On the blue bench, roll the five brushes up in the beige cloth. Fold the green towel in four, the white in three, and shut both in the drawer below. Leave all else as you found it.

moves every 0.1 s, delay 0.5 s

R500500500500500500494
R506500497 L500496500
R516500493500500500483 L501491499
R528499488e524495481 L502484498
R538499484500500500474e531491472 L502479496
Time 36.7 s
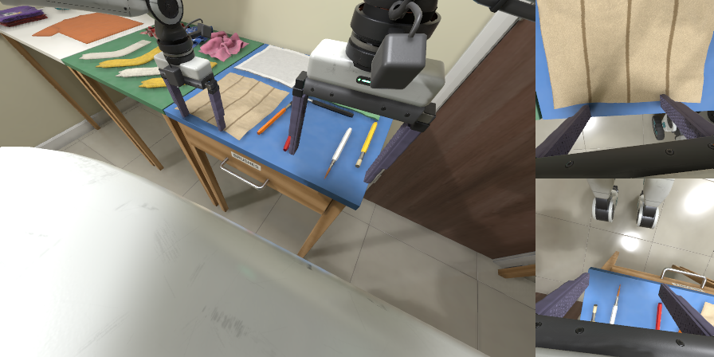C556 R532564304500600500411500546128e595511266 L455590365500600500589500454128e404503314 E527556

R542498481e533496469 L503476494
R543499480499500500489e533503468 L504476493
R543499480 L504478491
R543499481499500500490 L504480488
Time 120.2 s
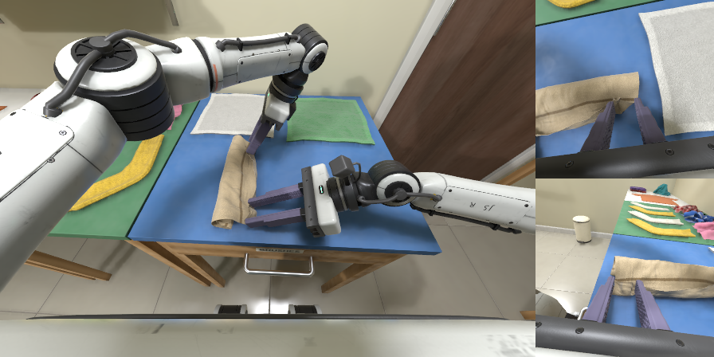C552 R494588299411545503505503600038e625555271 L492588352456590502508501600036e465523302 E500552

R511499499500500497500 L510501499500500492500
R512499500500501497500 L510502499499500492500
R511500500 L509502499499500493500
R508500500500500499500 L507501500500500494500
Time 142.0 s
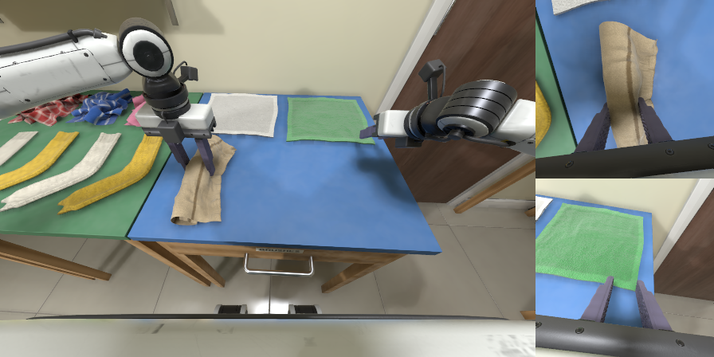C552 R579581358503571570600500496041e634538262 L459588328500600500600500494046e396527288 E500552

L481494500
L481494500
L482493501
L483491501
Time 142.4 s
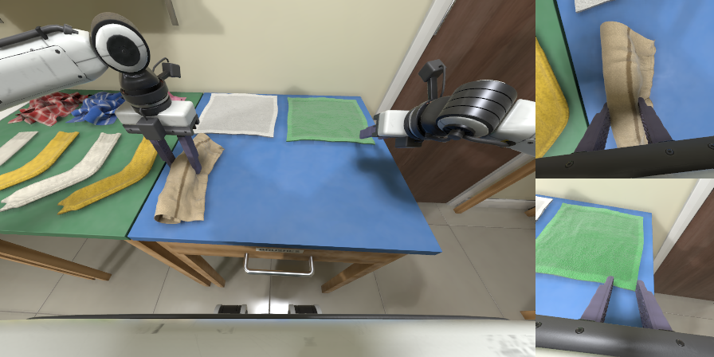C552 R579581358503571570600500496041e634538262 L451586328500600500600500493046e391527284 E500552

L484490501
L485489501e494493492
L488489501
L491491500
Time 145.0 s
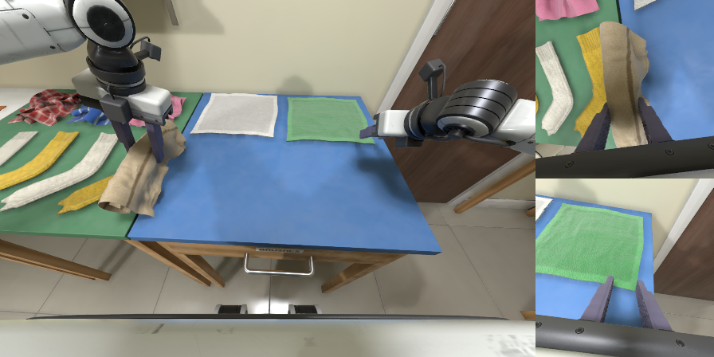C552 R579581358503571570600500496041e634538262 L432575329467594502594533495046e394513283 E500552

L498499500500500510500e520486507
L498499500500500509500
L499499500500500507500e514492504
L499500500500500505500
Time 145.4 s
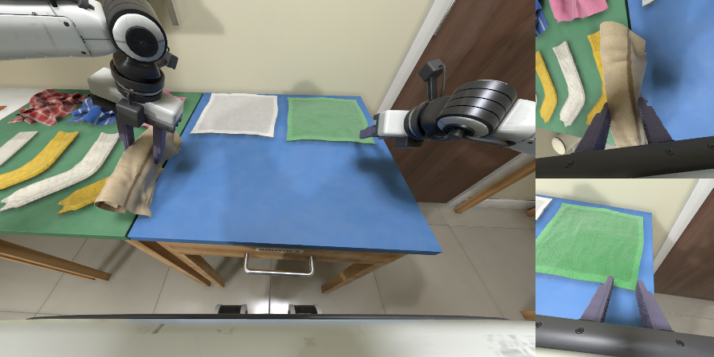C552 R579581358503571570600500496041e634538262 L431575329452588502587548495046e401505286 E500552

hold
hold
hold
hold
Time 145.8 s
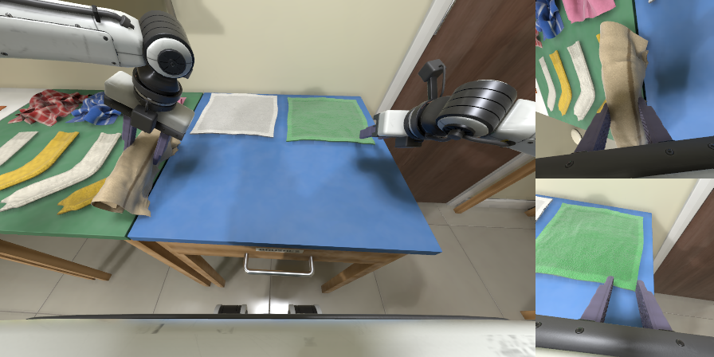C552 R579581358503571570600500496041e634538262 L430575329440580503580560495046e409501289 E500552

L502501500
L504503500
L507506499500500501500
L509507499e509500505
L509507499500501500500e509499504
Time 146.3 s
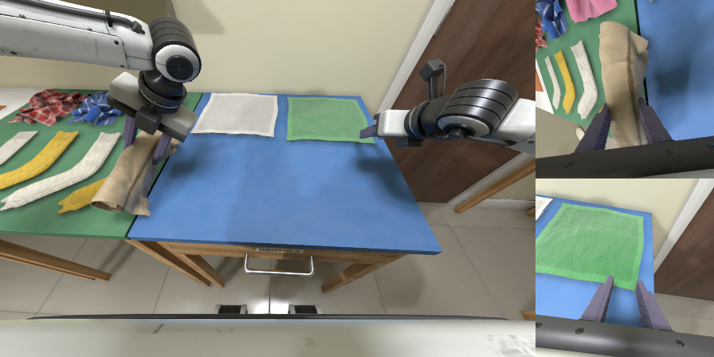C552 R579581358503571570600500496041e634538262 L430574329439579503579561495046e410500289 E500552

L509506500
L509507500
L509507500
L509507499
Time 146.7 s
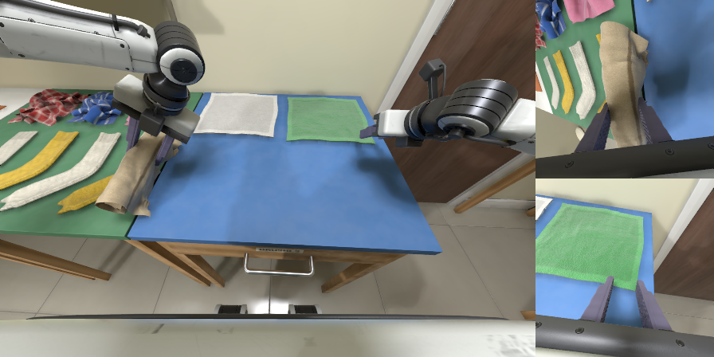C552 R579581358503571570600500496041e634538262 L432576329438578503578562495046e413501291 E500552

L509506499
L509506499
L510506500
L510506500
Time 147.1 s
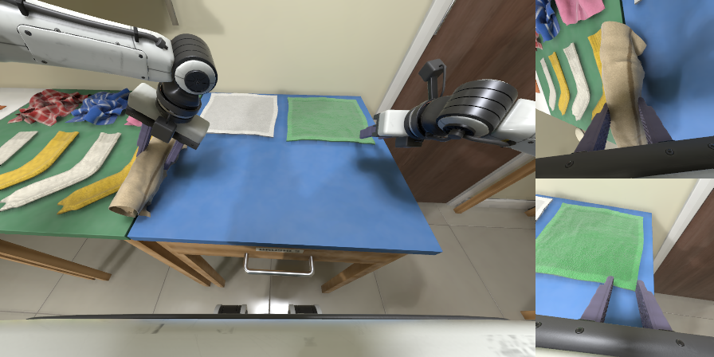C552 R579581358503571570600500496041e634538262 L436579329438579503578562495046e416502293 E500552

L510505499
L511505499
L510505500
L509504500
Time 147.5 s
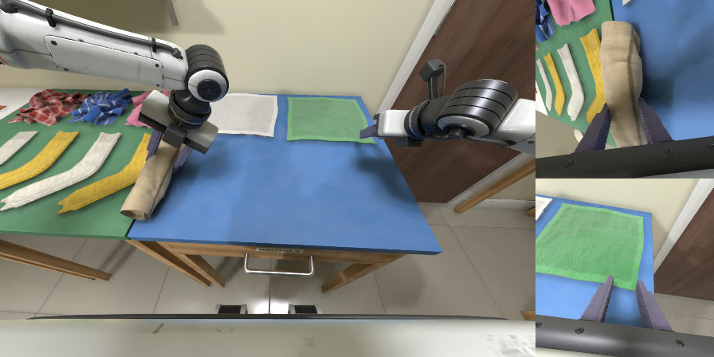C552 R579581358503571570600500496041e634538262 L440582329438579503578562495046e419503295 E500552

L509503499
L507502499
L505501500
hold
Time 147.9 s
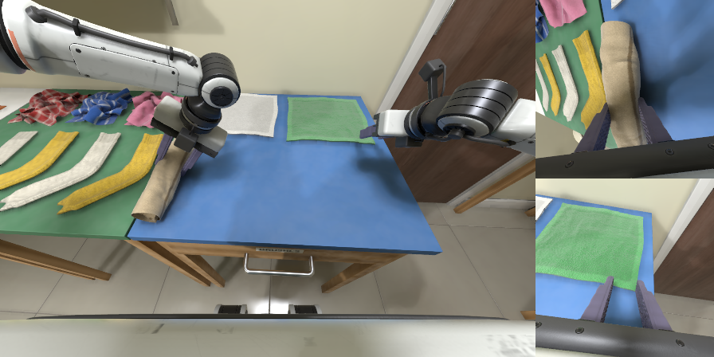C552 R579581358503571570600500496041e634538262 L444585329438579503578562495046e423505297 E500552

hold
hold
L500501500499500498500
L500501500499500495500
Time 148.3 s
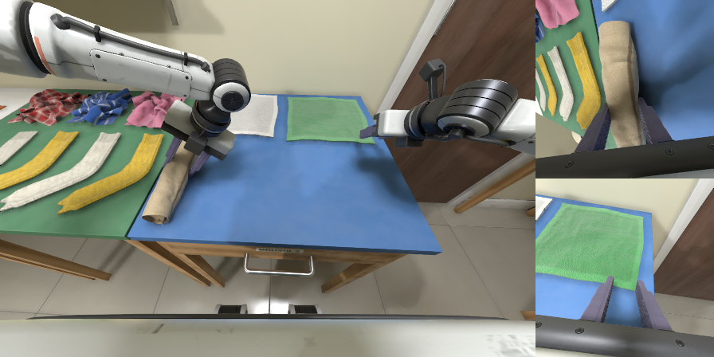C552 R579581358503571570600500496041e634538262 L448586328438579503578562495046e425506298 E500552

L500501500500500492500
L500502500500500491500
L500502500499500490500
L500502500499500490500
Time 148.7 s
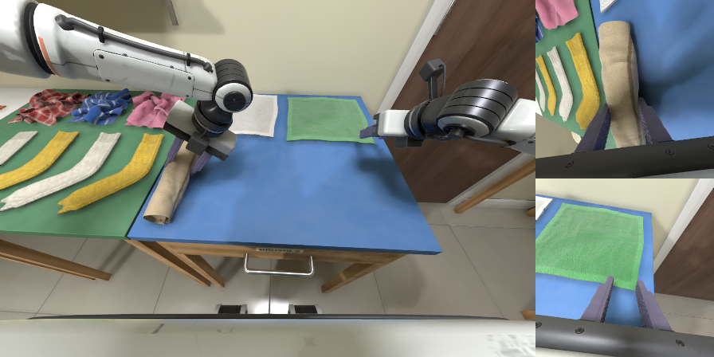C552 R579581358503571570600500496041e634538262 L448586328439579503579561495046e425506298 E500552

L501502500499500490500e482499492
L500502500499499490500
L500502500500499490500
L500503500500500490500
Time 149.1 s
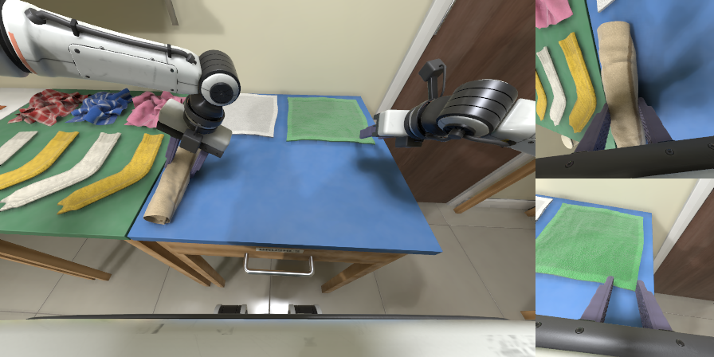C552 R579581358503571570600500496041e634538262 L448587328448586502585552494046e417506295 E500552

L500503500499500490500
L500503500499500490500
L500503500500500490500
L500502500500500490500
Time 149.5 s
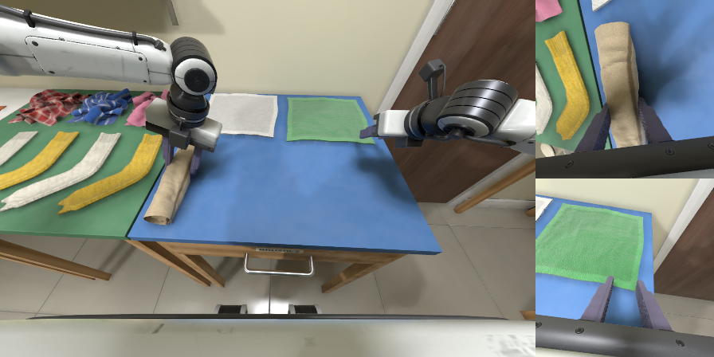C552 R579581358503571570600500496041e634538262 L448588328462593501593538494046e409507292 E500552

L500502500499500491500
L500502500499500492500
L500502500500500494500
L500502500500500496500
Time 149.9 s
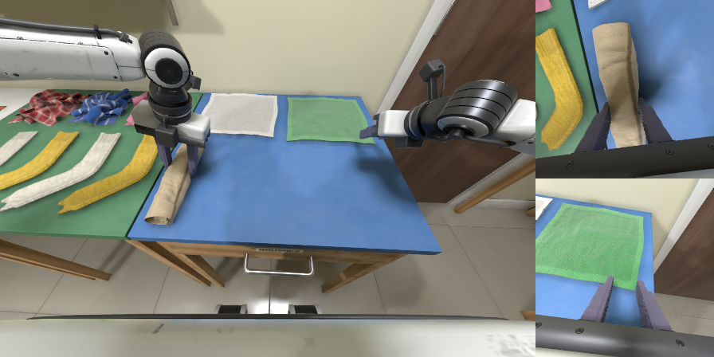C552 R579581358503571570600500496041e634538262 L448589328477597501597523494046e400510288 E500552

L500502500500500498500
hold
hold
L500500500
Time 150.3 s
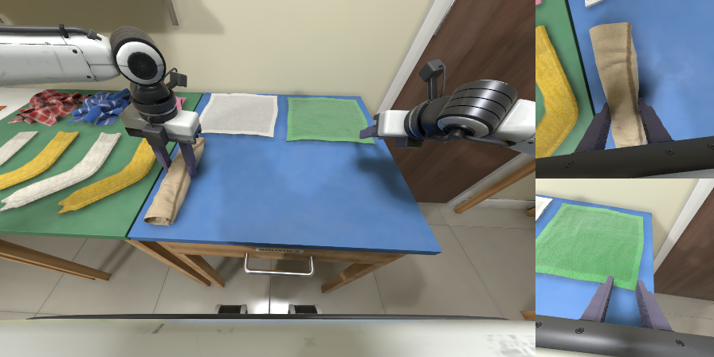C552 R579581358503571570600500496041e634538262 L448590329490599500599510494046e395513284 E500552

hold
hold
hold
L500500500
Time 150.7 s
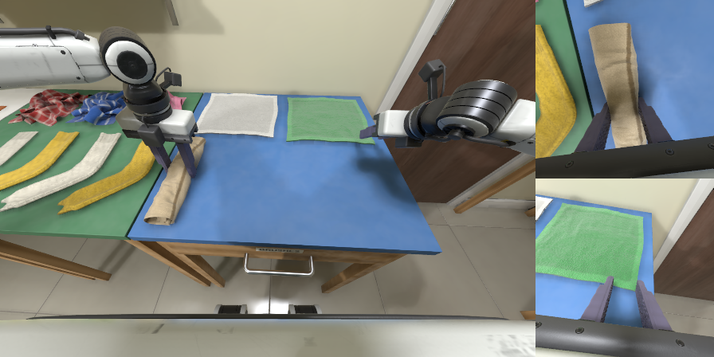C552 R579581358503571570600500496041e634538262 L448590329493600500600507494046e394513283 E500552

hold
hold
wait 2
L500500500500500500507
hold
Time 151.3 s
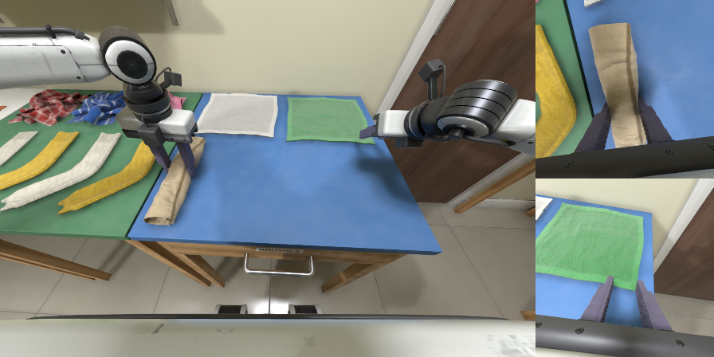C552 R579581358503571570600500496041e634538262 L448590329493600500600507494046e394513283 E500552

L500500500500500500510
L500500500500500500503
L500500500500500500490
L500500500500500500490
L500500500500500500506
hold
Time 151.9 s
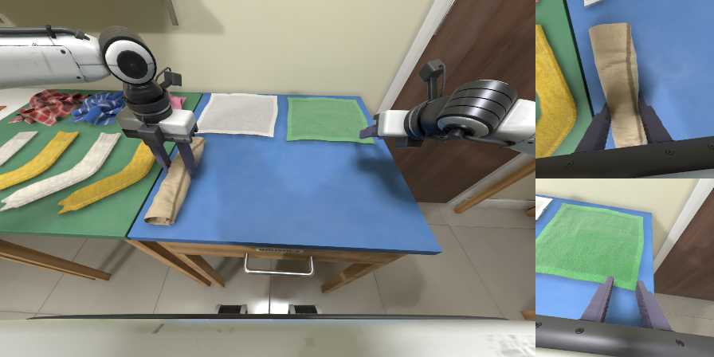C552 R579581358503571570600500496041e634538262 L448590328493600500600507494056e394513283 E500552

hold
hold
hold
hold
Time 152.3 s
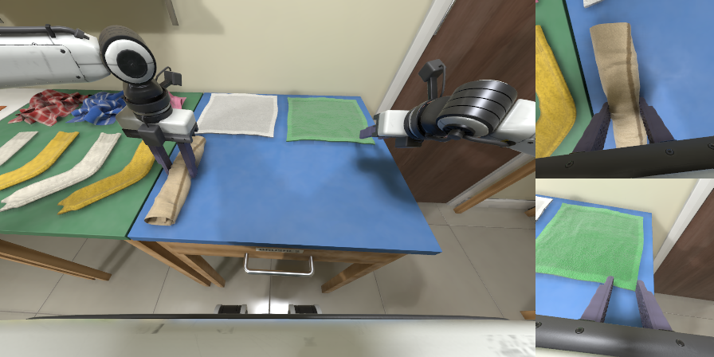C552 R579581358503571571600500496041e634538262 L448590329493600500600507494047e394513283 E500552

hold
hold
hold
hold
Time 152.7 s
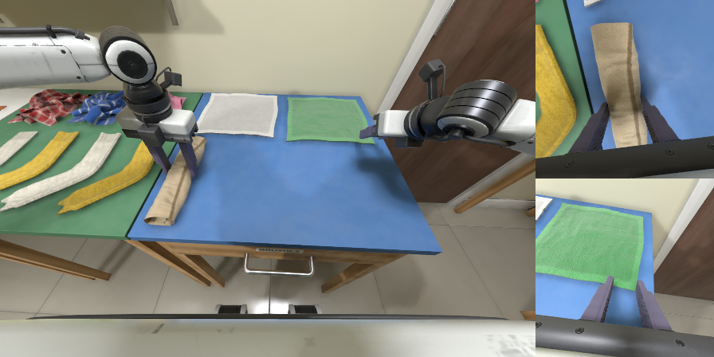C552 R579581358503571570600500496041e634538262 L448590328493600500600507494056e394513283 E500552

hold
hold
hold
hold
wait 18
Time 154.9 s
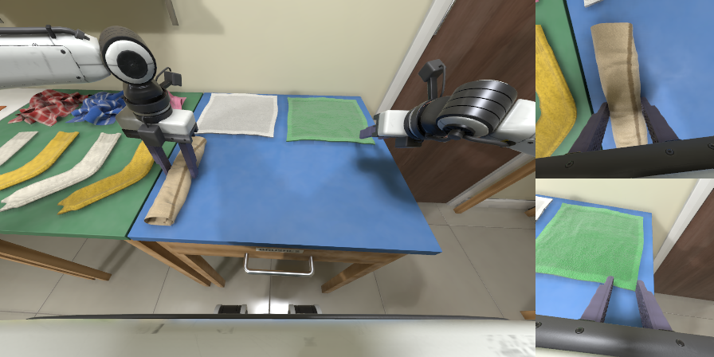C552 R579581358503571570600500496041e634538262 L448590328493600500600507494056e394513283 E500552

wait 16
L500500500500500500508
hold
hold
hold
hold
hold
L500500500500500500510
hold
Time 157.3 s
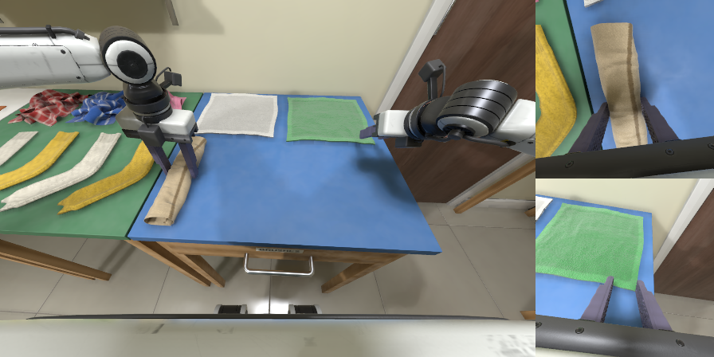C552 R579581358503571570600500496041e634538262 L448590328493600500600507494056e394513283 E500552

hold
hold
L500500500500500500506
hold
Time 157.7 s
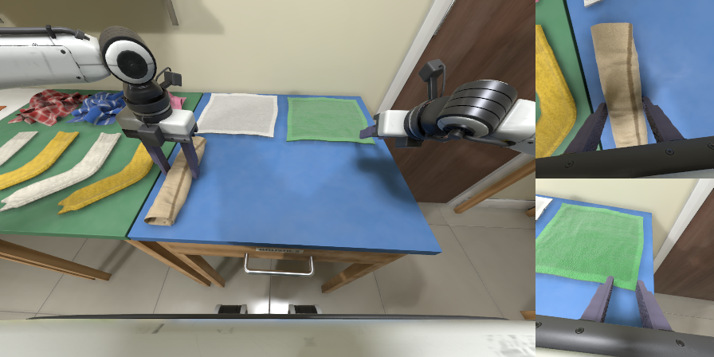C552 R579581358503571570600500496041e634538262 L448590328493600500600507494074e394513283 E500552

hold
hold
hold
hold
L500497500
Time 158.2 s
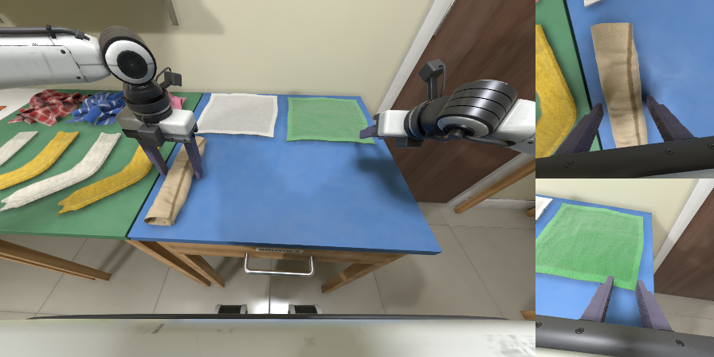C552 R579581358503571570600500496041e634538262 L448590328493600500600507494080e394513283 E500552

L500493500
L500488500
L500484500
L501484500
L501486500
L501489500500500499500
L500492500
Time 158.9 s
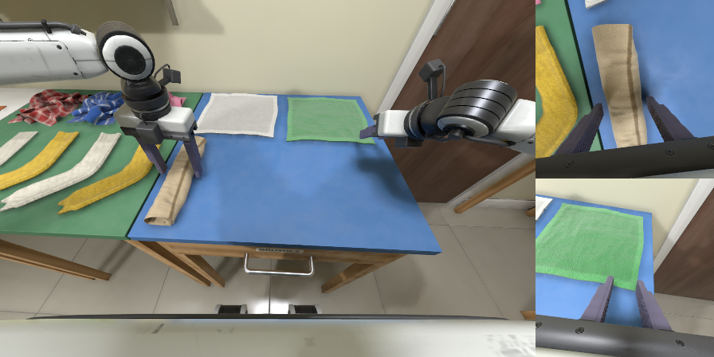C552 R579581358503571570600500496041e634538262 L448587328493600500600507494080e394512283 E500552

L500496500
L500499500
hold
hold
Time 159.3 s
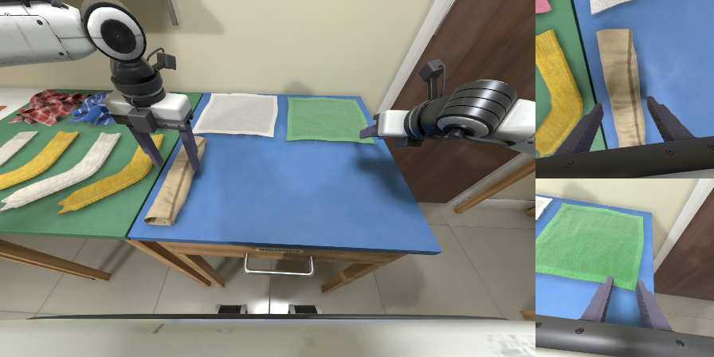C552 R579581358503571570600500496041e634538262 L449581328493600500600507494080e394510282 E500552

L500503500500500498506
L499507500500499496510
L499511500500499496500
L500513500500500497500
L500514500
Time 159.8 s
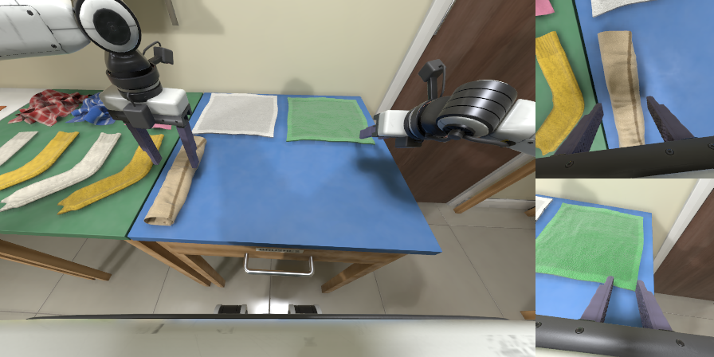C552 R579581358503571570600500496041e634538262 L448580328494600500600506494080e394510282 E500552

L500514500
L500513500
L500511500e500500500
L500509500
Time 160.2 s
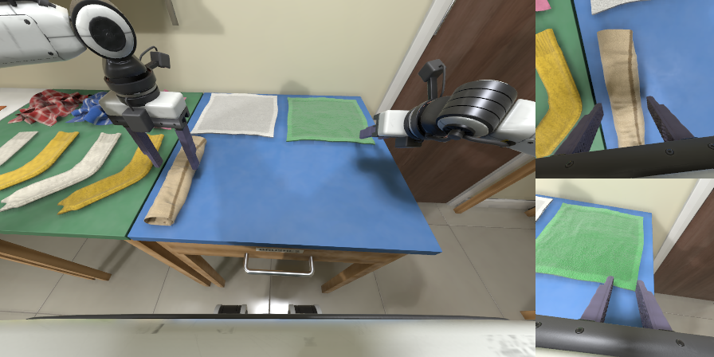C552 R579581358503571570600500496041e634538262 L448584329499600500600501495084e391513281 E500552

L500506500
hold
hold
hold
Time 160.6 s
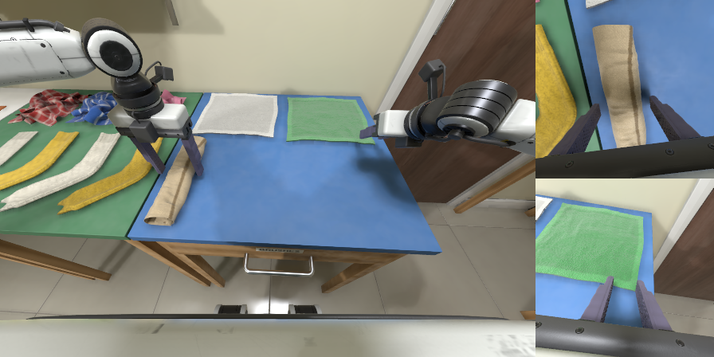C552 R579581358503571570600500496041e634538262 L448590328499600500600501494090e391515281 E500552

L500500500500500500490
hold
hold
hold
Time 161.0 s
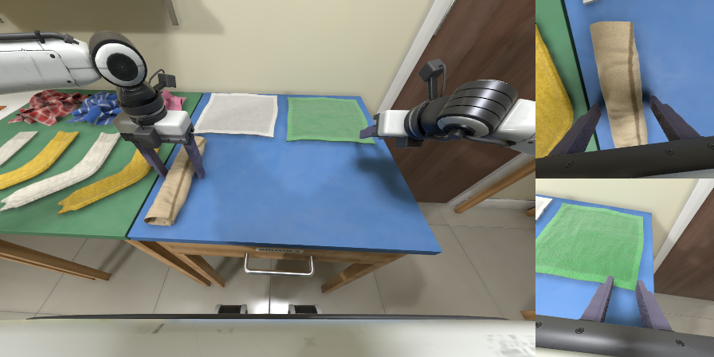C552 R579581358503571570600500496041e634538262 L448592328499600500600501494090e391515281 E500552

hold
hold
L500500500500500500490
hold
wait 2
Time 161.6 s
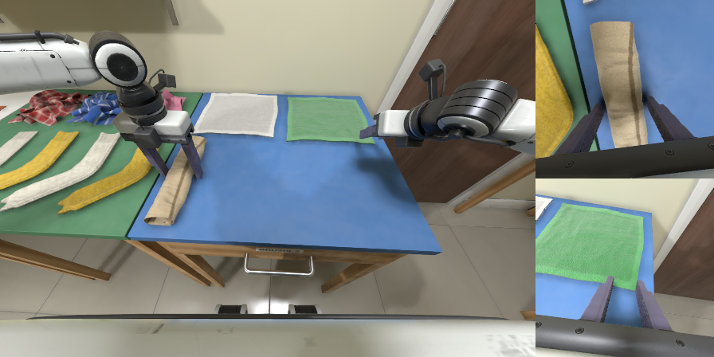C552 R579581358503571570600500496041e634538262 L448592328499600500600501494080e391515281 E500552

L500500500500500500490
hold
hold
hold
L500500500500500500490
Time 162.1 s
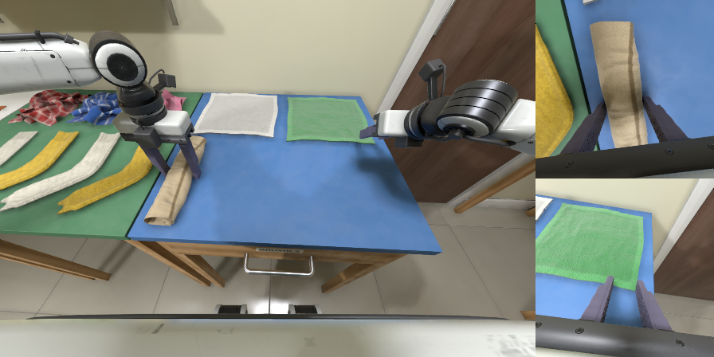C552 R579581358503571570600500496041e634538262 L448592328499600500600501494070e391515281 E500552

hold
L500500500500500500497
hold
L500500500500500500490
hold
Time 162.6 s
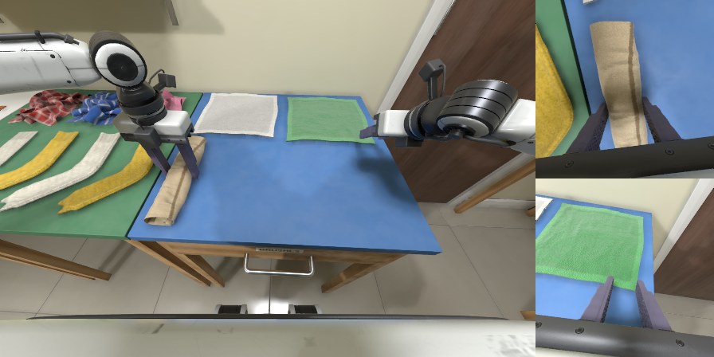C552 R579581358503571570600500496041e634538262 L448592328499600500600501494051e391515281 E500552

hold
hold
hold
hold
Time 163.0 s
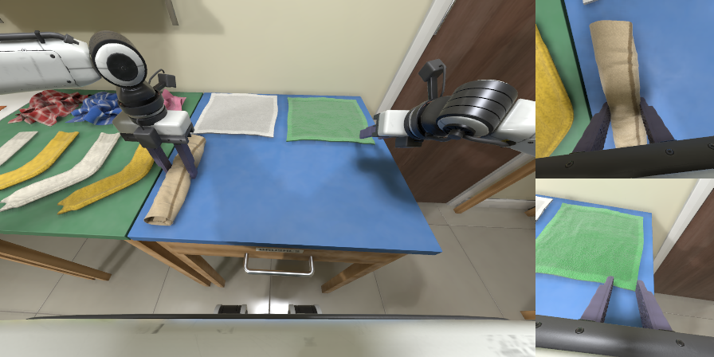C552 R579581358503571570600500496041e634538262 L448591328499600500600501494041e391515281 E500552

L500499500500500500480
L500498500
L500497500
hold
L500498500
L500498500
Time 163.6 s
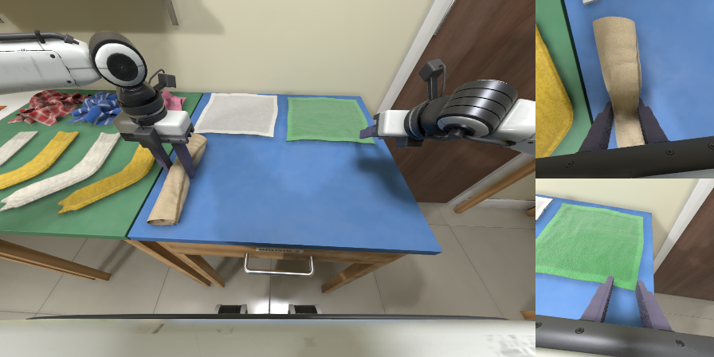C552 R579581358503571570600500496041e634538262 L448592328499600500600501494040e391515281 E500552

L500498500500501499500
L500498500
L501498500500500499496
L501497500
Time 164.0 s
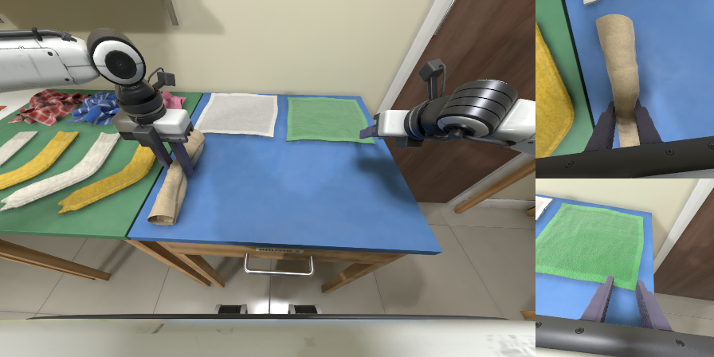C552 R579581358503571570600500496041e634538262 L448591328499600500600501494023e391514281 E500552

L500498500
hold
hold
L502495500500500500490
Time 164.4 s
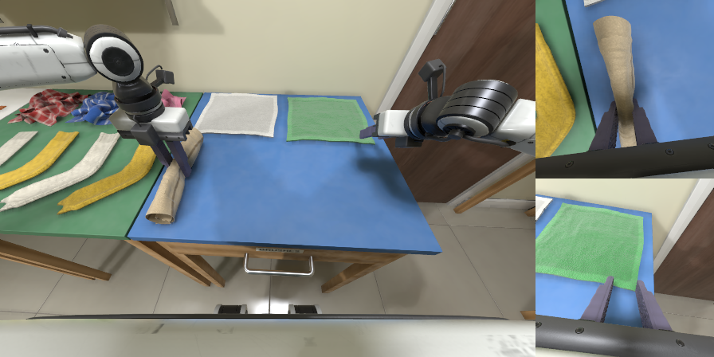C552 R579581358503571570600500496041e634538262 L448590328500600500600500494022e391514281 E500552

L505490500
L511489500499500501500
L515487500
L519487499
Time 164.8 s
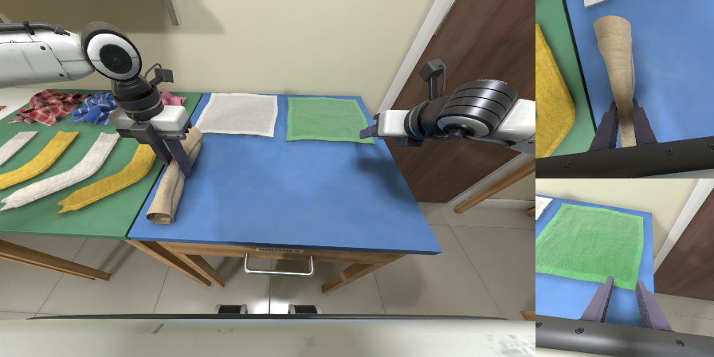C552 R579581358503571570600500496041e634538262 L448589328500600500600500494022e390514281 E500552

L520489499
L521492499500500500507
L522494499500500499500
L523495499500500497500e511494506
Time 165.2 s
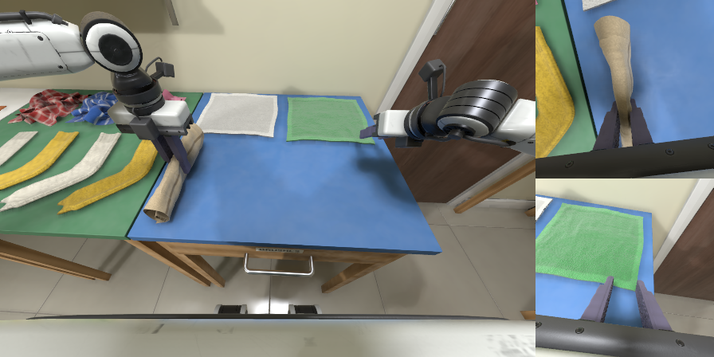C552 R579581358503571570600500496041e634538262 L452585328500600500600500494016e394512283 E500552

L523496499500500496500
L523496499500500495500
L524497499500500494500
L524497499500500494500
